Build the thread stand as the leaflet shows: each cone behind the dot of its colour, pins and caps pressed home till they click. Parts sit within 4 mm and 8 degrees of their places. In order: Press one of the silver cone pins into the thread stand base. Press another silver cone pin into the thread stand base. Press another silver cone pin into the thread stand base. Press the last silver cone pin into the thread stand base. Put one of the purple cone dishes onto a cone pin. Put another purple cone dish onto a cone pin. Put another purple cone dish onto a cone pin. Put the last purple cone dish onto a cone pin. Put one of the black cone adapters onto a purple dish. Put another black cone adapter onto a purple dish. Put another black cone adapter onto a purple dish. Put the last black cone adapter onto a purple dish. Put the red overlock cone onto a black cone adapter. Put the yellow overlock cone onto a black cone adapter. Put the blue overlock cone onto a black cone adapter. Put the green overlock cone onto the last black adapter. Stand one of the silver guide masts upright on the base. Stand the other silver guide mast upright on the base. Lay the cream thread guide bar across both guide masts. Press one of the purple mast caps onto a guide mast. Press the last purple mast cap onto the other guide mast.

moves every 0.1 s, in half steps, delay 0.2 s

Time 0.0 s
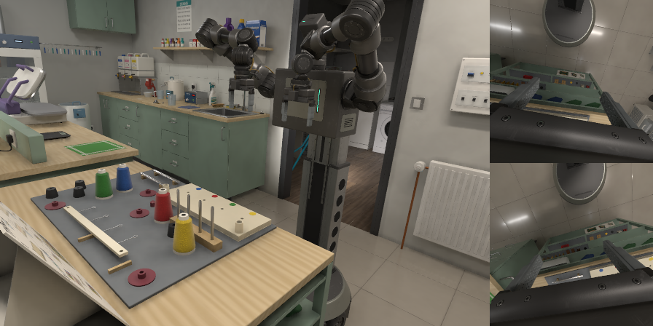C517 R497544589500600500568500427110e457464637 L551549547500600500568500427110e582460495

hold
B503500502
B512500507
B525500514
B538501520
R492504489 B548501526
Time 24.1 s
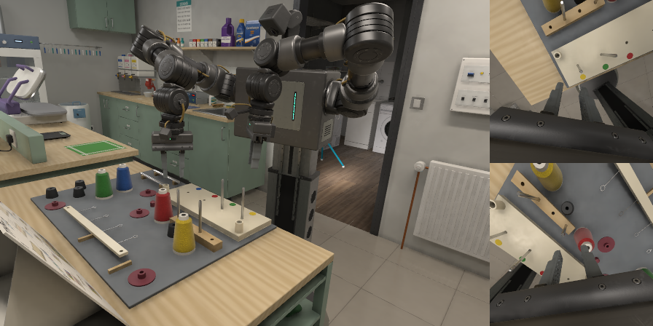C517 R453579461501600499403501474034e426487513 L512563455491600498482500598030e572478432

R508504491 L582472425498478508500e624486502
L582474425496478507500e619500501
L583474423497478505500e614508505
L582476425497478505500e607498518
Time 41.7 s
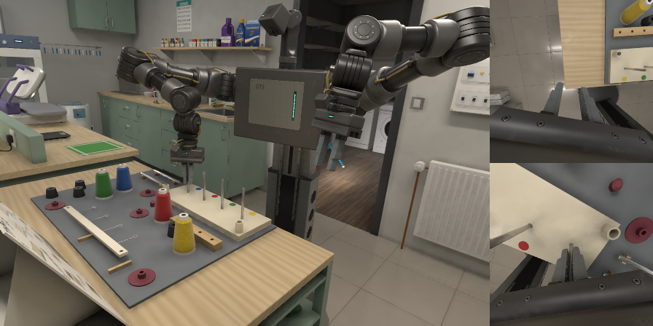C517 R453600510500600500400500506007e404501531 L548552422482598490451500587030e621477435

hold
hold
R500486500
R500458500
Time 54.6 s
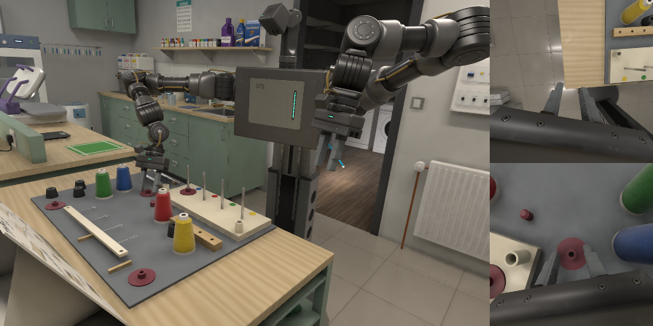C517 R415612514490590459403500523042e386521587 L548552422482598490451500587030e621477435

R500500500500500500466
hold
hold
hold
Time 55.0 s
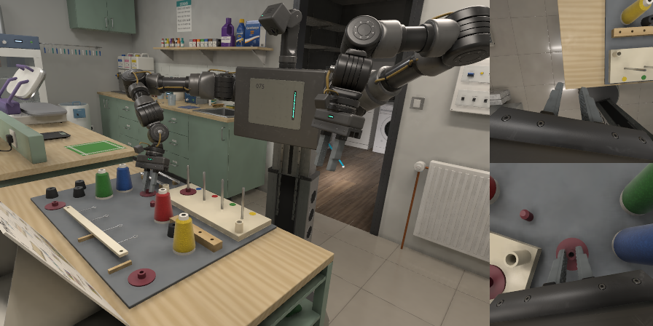C517 R415612514490590459403500523017e386521586 L548552422482598490451500587030e621477435

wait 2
R502472497
R506446490500502500500
R520426470500508500500
R534422453500514500500e508432405
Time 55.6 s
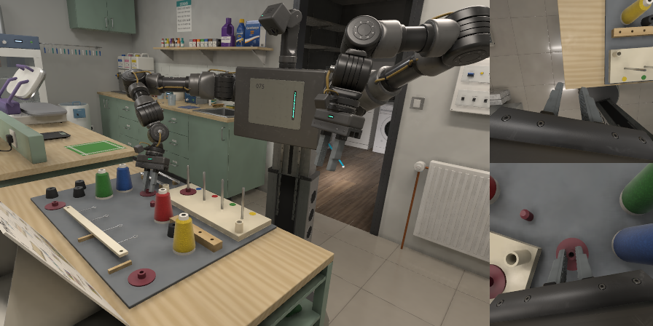C517 R415608513490590458403500523017e386518586 L548552422482598490451500587030e621477435

R549426438502516501500e521420367
R559434433502518501500e536418352
R574440432502522501500e556414338
R580448440500524500500e576416343
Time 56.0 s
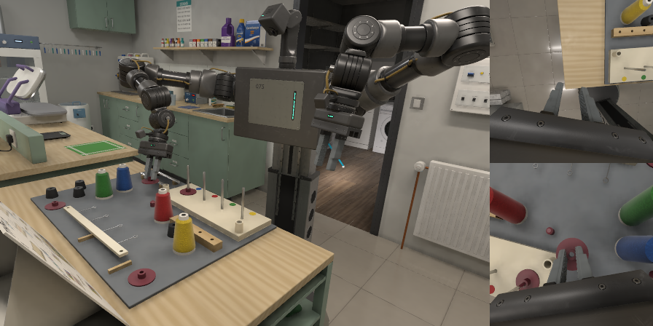C517 R423593504486590460405500532017e390503563 L548552422482598490451500587030e621477435

R587456448500524500500e593420353
R594460457500524500500
R602464466500524500500e630420374
R604470474500524500500e645416392
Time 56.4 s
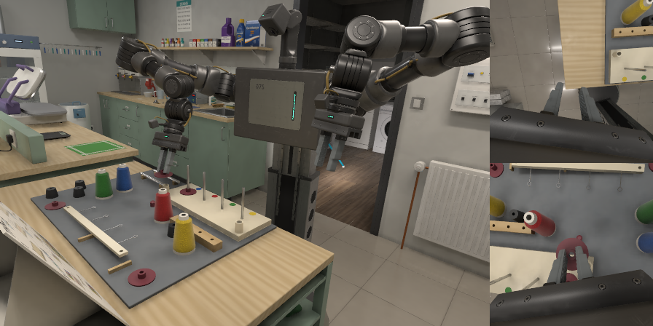C517 R439583492480590462412500547017e408487532 L548552422482598490451500587030e621477435

R607476485501522498500e649430412
R609480495501522498500
R597490503500518500500
R579498506500516500500
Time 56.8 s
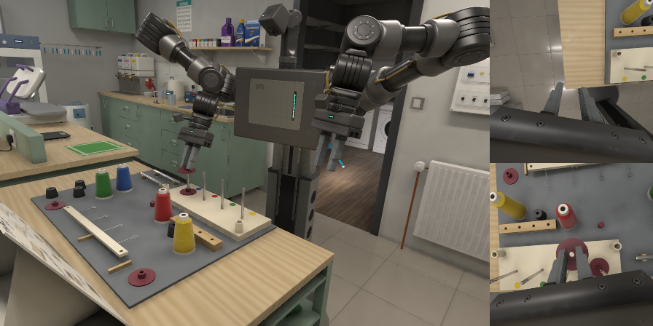C517 R461577487474590466421500561017e438473513 L548552422482598490451500587030e621477435

R553506505500510500500
R530508503501506498500
hold
R502502501
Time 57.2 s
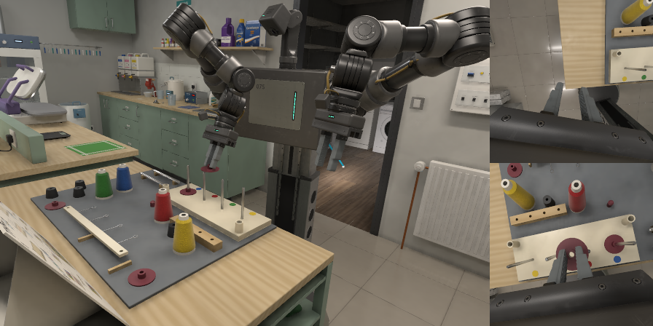C517 R476577488470590469427500568017e454472506 L548552422482598490451500587030e621477435

hold
hold
hold
R512500486
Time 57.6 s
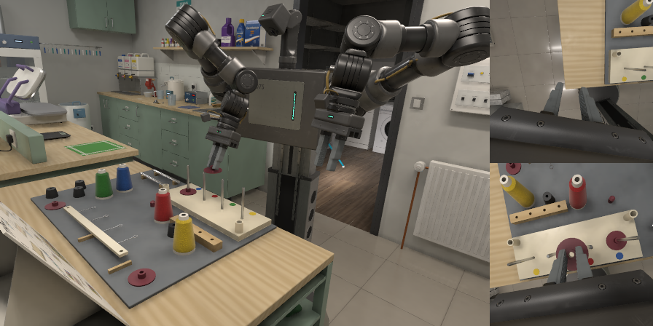C517 R476578488471591469427500569017e454472506 L548552422482598490451500587030e621477435

R526502471
R533502463
R535502463
R529504470
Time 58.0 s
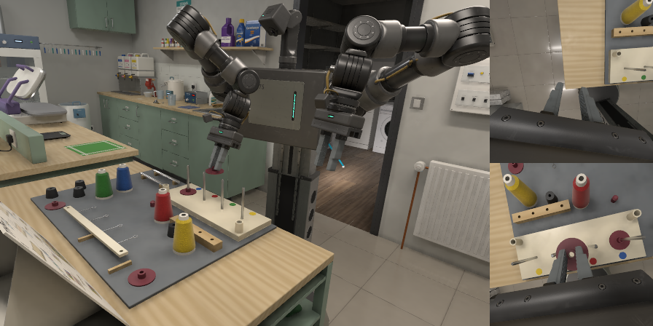C517 R480578484471591470427500569017e458473504 L548552422482598490451500587030e621477435

R522508478
R509510489
R502514497
R500514500
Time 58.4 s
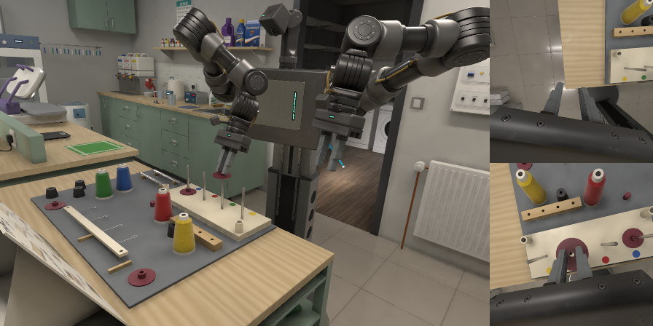C517 R485579479471591470427500569017e461475502 L548552422482598490451500587030e621477435

R500520500
R500536500e511524485
R500556500
R500572500
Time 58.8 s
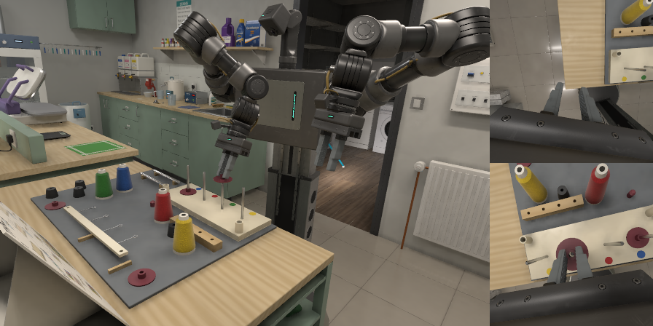C517 R485583478471591469427500569017e462479500 L548552422482598490451500587030e621477435

R500580500
R499578502
R499568502
R499548502
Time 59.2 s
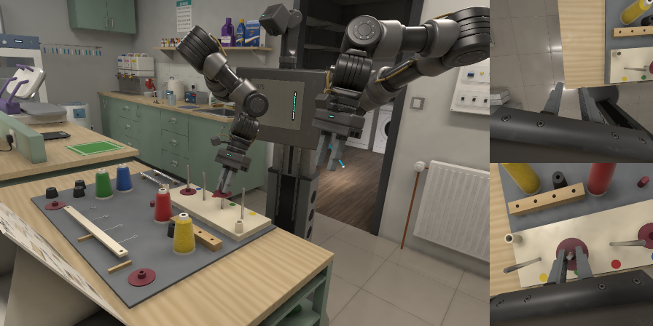C517 R485598478471591470427500569017e464493494 L548552422482598490451500587030e621477435

R500528500
R502512501
hold
hold
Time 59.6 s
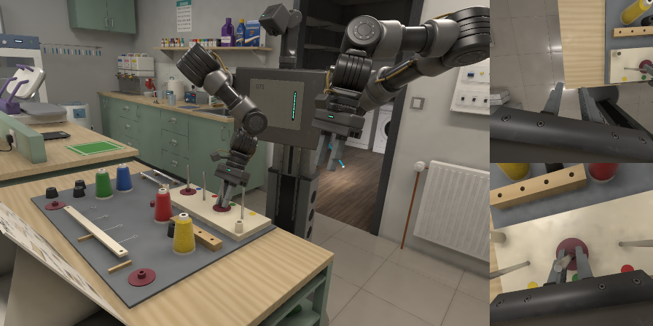C517 R485607478471591469427500569017e465499492 L548552422482598490451500587030e621477435

R499502502500500500515
R499502502500500500513
hold
hold
R500496500 L494502499500500500512
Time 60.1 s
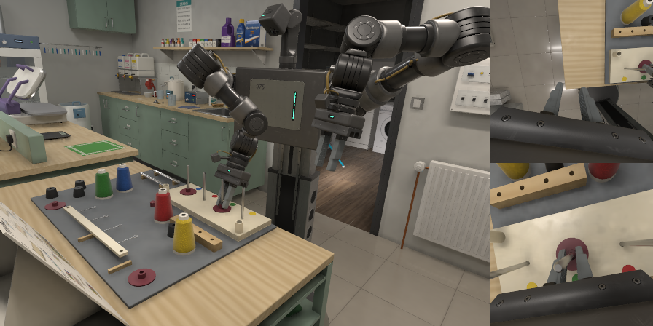C517 R485607478471591469427500569028e465499492 L548552422482598490451500587030e621477435

R500470500 L472512493498502503500
R500438500e497440517 L443524486497506505500
R498408499e493414528 L417536480495510509500
R497396501e487404539 L402542478494512510500
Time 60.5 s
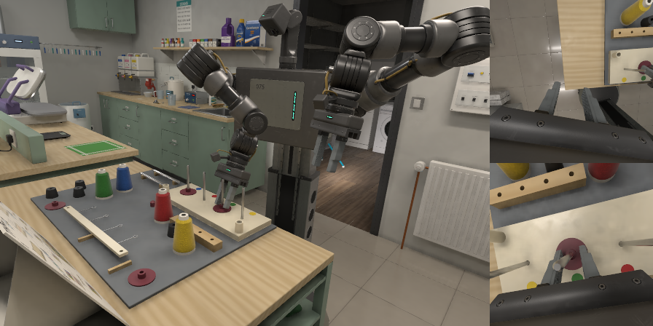C517 R485603478471591469427500569030e465494494 L544554421480597489452500588042e616478433

R497396501 L394546476494512510500
R494404503 L394546476496512511500
R473420510503500499500 L395546474495512513500
R449434517505500496500 L395546474495512513500e422532483
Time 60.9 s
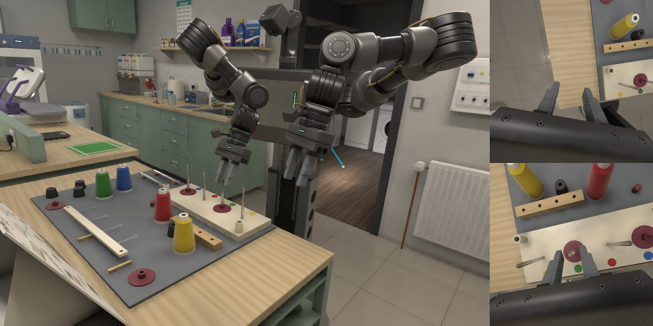C517 R485583479471591469427500569030e461476502 L525563417474596488459500591042e600483427

R425444526506500494500 L392546475495512513500
R408452532506500494500 L392546475493512512500
R400456537506500494500e388472588 L392546475495512513500
R400462537508500493500e390482596 L394544476495512513500
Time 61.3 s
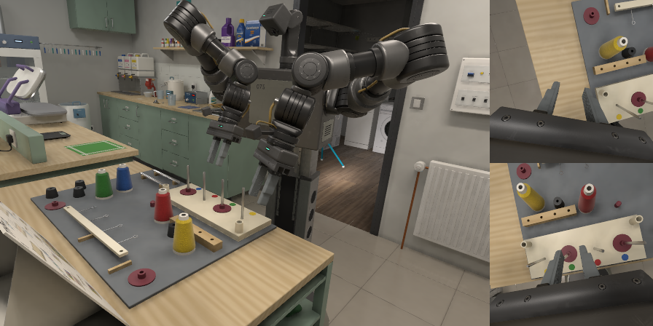C517 R474569483473592472427500569030e443466515 L503572411465593488467500594042e584491424

R400464537508500493500e394492601 L397544475495512513500
R398468538508502493500e400502606 L395546474495512513500
R397470540507502495500e411506608 L394544476498510512500
R397474540507500495500e422512608 L394546476498510512500
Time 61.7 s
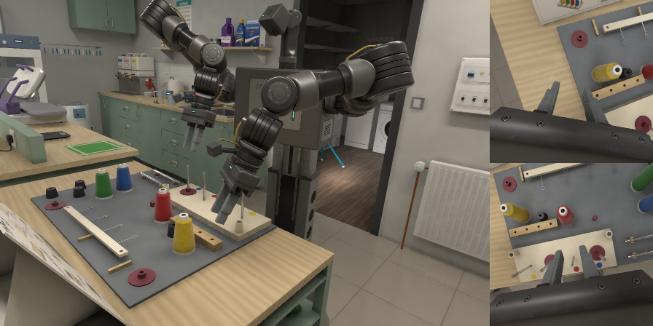C517 R453561490478595476427500568030e421464536 L482581406457589489475500597042e568501424

R398474538507500492500e432516606 L396544477497512514500
R400476537507500492500 L398544476497512514500
R409476533507500495500 L409538478496510511500
R424482528506500497500 L423532481497508510500
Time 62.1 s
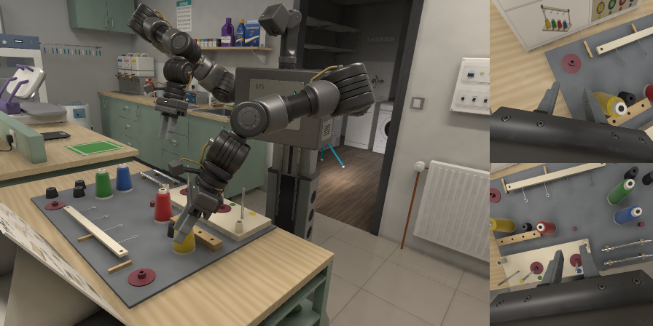C517 R432556498483597481427501569030e406468558 L460591402449585492483499599042e550513429

R448488519 L446522485498506508500
R471492511 L470514492
R489496503 L489504496
L498500499499500502500
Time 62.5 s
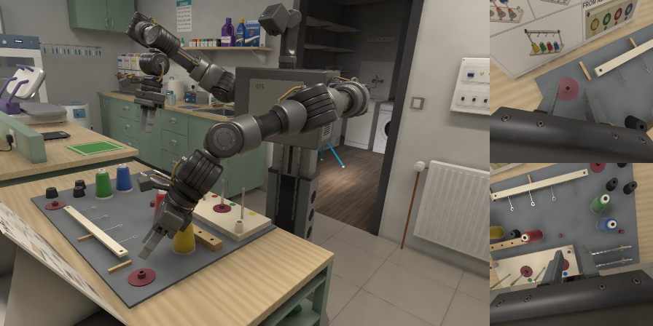C517 R417553503486598484427500568030e402470568 L446597399444582494488500599042e537522436

hold
R500500500501500498500
hold
hold
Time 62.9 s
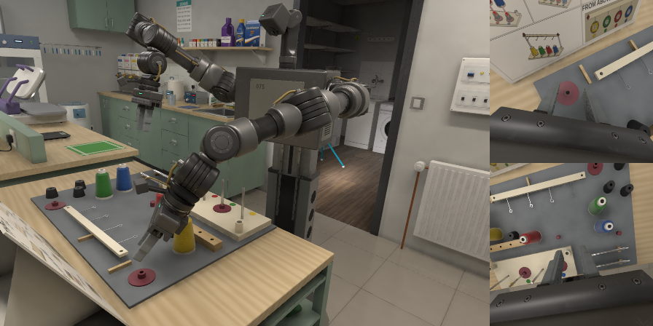C517 R417552504485598484427500569030e401471568 L445597398443582493488500599042e537522436

hold
L501524498
L500550496
L499562497
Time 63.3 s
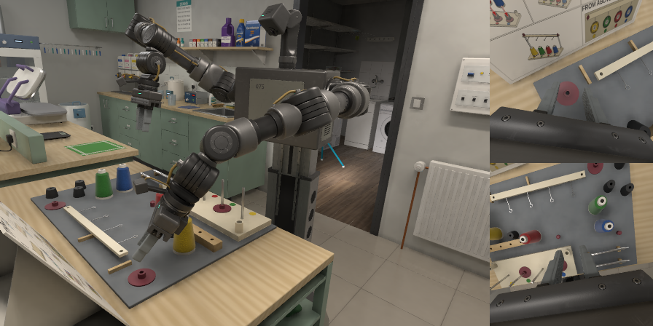C517 R417552504486598485427500569030e401471568 L445597398443582493488500599042e537523437

R500500500 L498552499
L500538500
L502524501
hold
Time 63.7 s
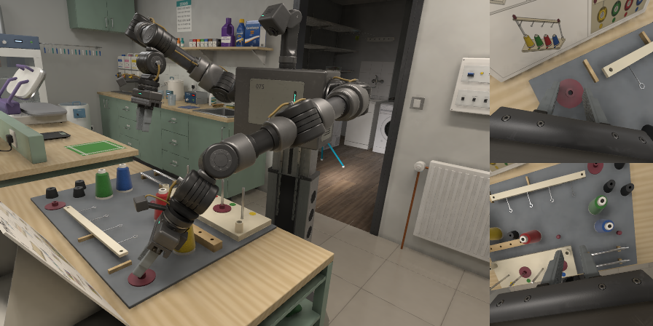C517 R417552504486598485427500569030e401471568 L445609398443582493488500599042e534532440

hold
L500500500
L500500500500500500460
L500500500500500500460
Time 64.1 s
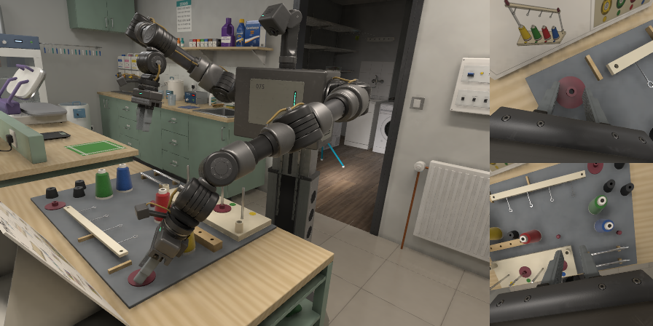C517 R417552504486598485427500569030e401471568 L445611398443582493488500599042e533533440

L500500500500500500460
L500500500500500500469
hold
hold
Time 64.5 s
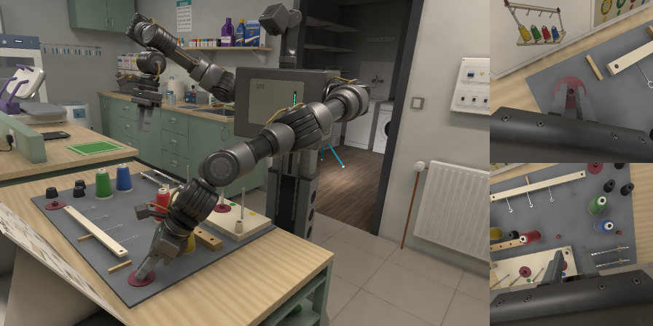C517 R417552504486598485427500569030e401471568 L445611398443582493488500599016e533533440

hold
hold
L503470502
L506438506
L515412513500502500500
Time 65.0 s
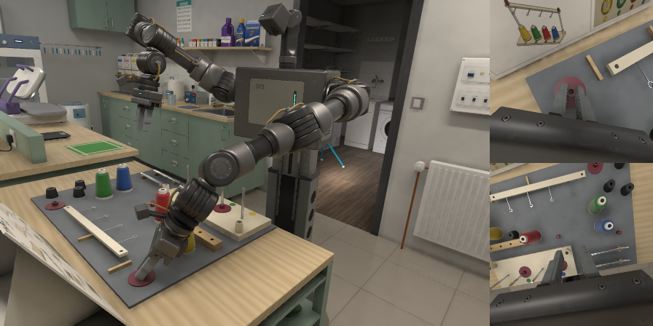C517 R417552504486598485427500569030e401471568 L445610398443582493488500599016e534532439

L526416524
L526434524500504500500
L519460520
L518474517
